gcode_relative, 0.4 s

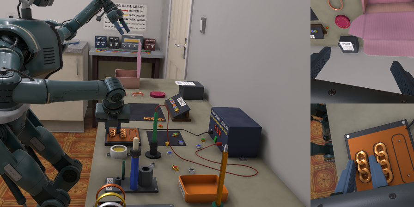R 409 -271 30, -4 52 -85, 100 8 0, 25. L 391 444 318, 59 -10 -80, 21 98 3, 110. Base. Camera 509 -1278 454, 4 95 -30, 100 -2 6

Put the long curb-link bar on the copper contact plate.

T1 G91 G1 X2.6 Y2.8 Z20.2 A-0.6 B-0.9 C1.2 S25.3
